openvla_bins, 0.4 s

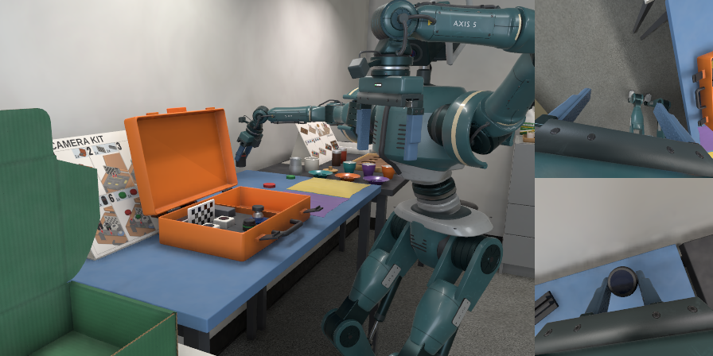R -110 -89 1969, -41 80 44, 53 -19 83, 43. L 203 -52 804, -1 98 21, -46 -19 87, 110. Base. Camera 417, 1 -98 -21

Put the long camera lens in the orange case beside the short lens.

156 115 70 128 85 118 84 128 128 128 128 128 128 255 128 128 128
